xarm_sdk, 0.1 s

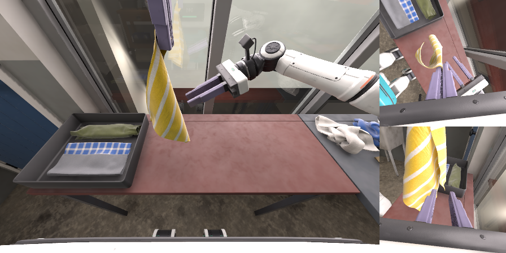R 497 -5 1018, -15 88 -45, 99 17 0, 30. L 438 46 1201, 21 0 -98, 94 -27 20, 2. Base. Head 0 49. Camera 148 0 1277, 66 0 -75, 0 -100 0
right.set_servo_cartesian([497.2, -4.9, 1018.1, -179.7, -63.0, 99.7])
right.set_gripper_position(200)
left.set_servo_cartesian([437.7, 46.0, 1201.5, 168.5, -2.9, 74.8])
left.set_gripper_position(13)
base.move(0.0, 0.0, 0.0)
head.move(-0.1, 48.8)

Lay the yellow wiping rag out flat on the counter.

right.set_servo_cartesian([500.0, 8.8, 1019.9, -179.7, -62.9, 101.2])
left.set_servo_cartesian([437.6, 45.8, 1201.7, 168.4, -2.9, 74.8])
left.set_gripper_position(0)
base.move(0.0, 0.1, 0.0)
